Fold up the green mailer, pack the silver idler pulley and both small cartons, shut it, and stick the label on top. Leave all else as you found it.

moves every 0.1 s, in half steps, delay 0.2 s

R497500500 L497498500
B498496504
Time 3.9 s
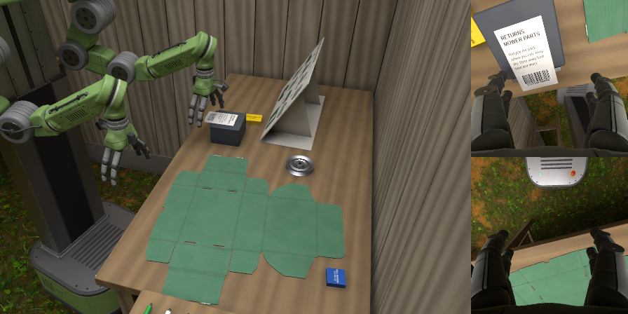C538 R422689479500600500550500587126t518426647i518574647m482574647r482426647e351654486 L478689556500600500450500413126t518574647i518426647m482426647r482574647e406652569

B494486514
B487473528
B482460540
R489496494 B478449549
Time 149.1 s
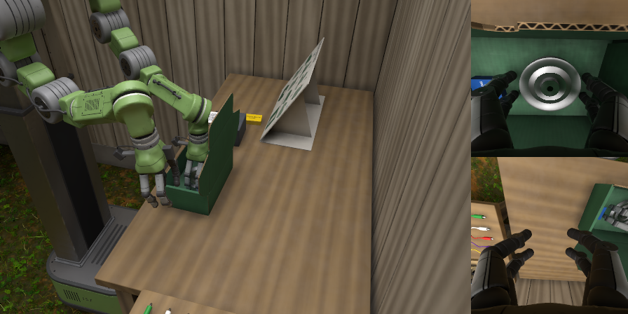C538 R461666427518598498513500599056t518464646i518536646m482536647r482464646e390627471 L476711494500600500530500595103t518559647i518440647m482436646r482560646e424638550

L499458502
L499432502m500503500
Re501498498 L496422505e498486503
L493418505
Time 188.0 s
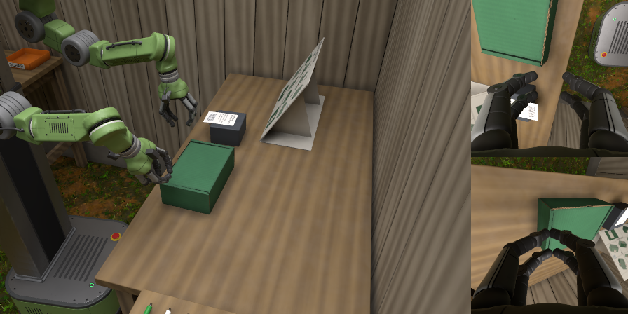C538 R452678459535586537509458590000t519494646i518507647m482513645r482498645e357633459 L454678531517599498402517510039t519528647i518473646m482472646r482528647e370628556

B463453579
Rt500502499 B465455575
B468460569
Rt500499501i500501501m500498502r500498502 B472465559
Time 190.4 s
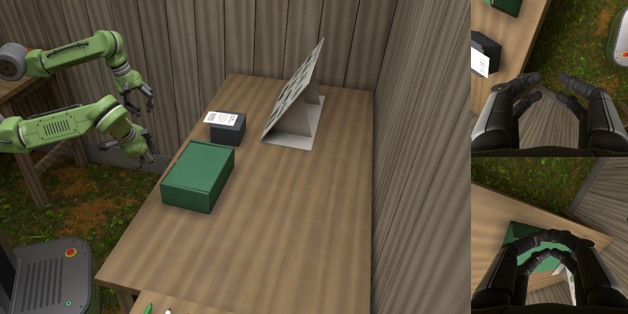C538 R440678478518586547475458587000t519492645i518505646m482509646r482496646e352633443 L426681550536593502408536483026t519522646i518479645m482479645r482520645e328633539

L563514530500520462500
L563516530500520462500
L562516532502520463500
L562514532503518461500m500499500
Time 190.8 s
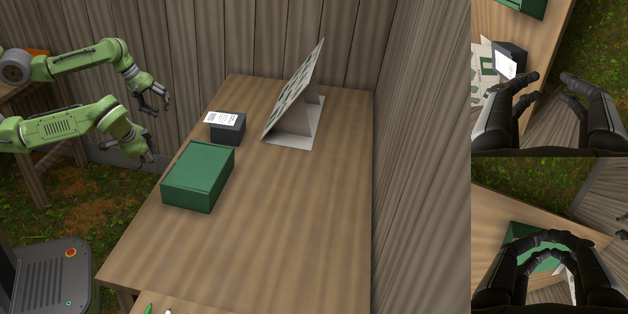C538 R440678478518586547475458587000t519492645i518505646m482509646r482496646e352633443 L440684556558581495418558495032t519524647i518476647m482476647r482524646e329639541

Ri500497499 L563514530501518460500
L563516530500520462500
Rt500502500 L565516531502520463500
L562514532502518463500
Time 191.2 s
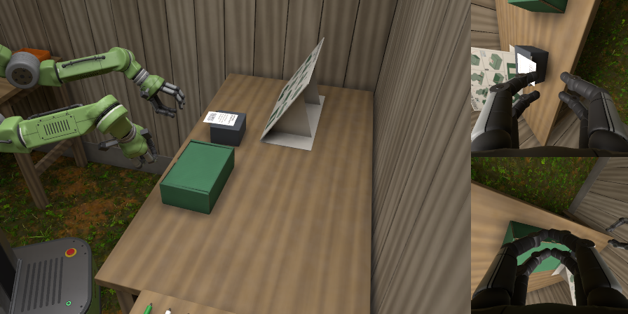C538 R440678478519586547475458587000t519492645i518505646m482509646r482496646e352633443 L454687561575564487436576506033t519524647i518476647m482476647r482524646e333642546

L542510524501512473500
L517502511
Rt500502499
hold
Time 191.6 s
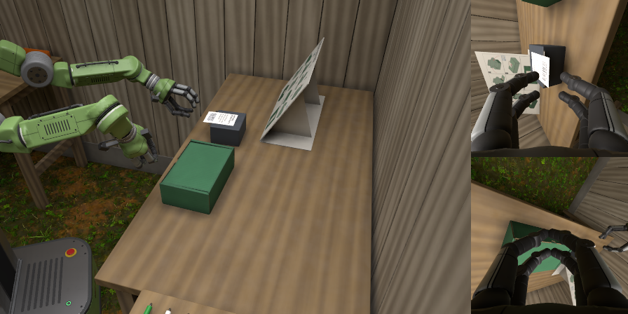C538 R440678478518586547475458587000t519492646i518505646m482509646r482496646e352633443 L463689566584550480451586511033t519524647i518476647m482476647r482524646e339644550

hold
hold
L500500500
L502500501
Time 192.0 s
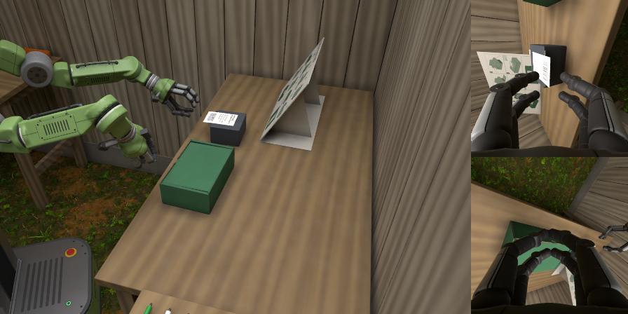C538 R440678478519586547475458587000t519492646i518505646m482509646r482496646e351633443 L463688566584550480451587512033t519524647i518476647m482476647r482524646e339644550

Rt500502499
hold
hold
L521516493
Ri500496499 L544532489
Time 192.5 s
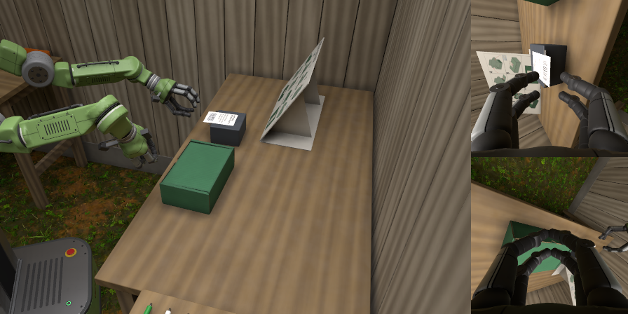C538 R440678478518586547475458587000t519492645i518505646m482509646r482496646e351633443 L463688566584550480451587511033t519524647i518476647m482476647r482524646e340644550

L557536487
L553528488
Ri500496498 L546516488
L536506490
